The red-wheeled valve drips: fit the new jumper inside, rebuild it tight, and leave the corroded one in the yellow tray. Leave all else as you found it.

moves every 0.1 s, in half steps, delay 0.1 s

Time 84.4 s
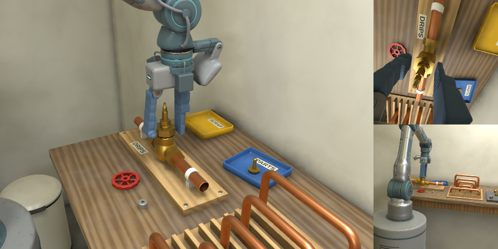C528 R496595422499600500594501534053e416491388

R493498477500622500500
R486498484500598500500
R483500494500568500500
R486498500500536500500
hold
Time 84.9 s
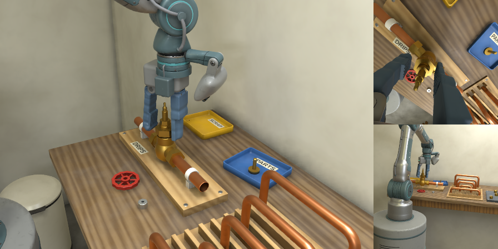C528 R494595417500600501584500446053e414490386

R498498500
hold
hold
R498498500500500500460
R498498500500500500460
R498498500500500500460
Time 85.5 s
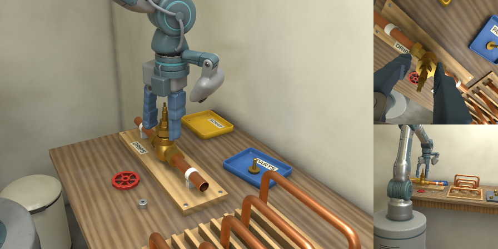C528 R494596417499600500581501441053e413490386

hold
R500496498500500498462
hold
R502496502500474498500
R505496511500428498500
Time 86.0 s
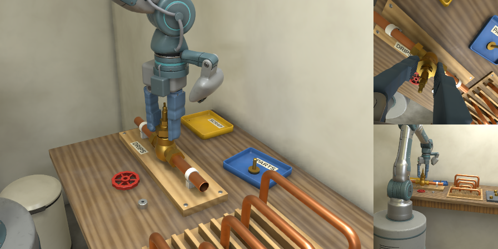C528 R493596418499600501581501442037e413490386

R506496519500390498500
R502496520500376498500
R497496522500374498500
R492496519500374498500
R488496517500376498500
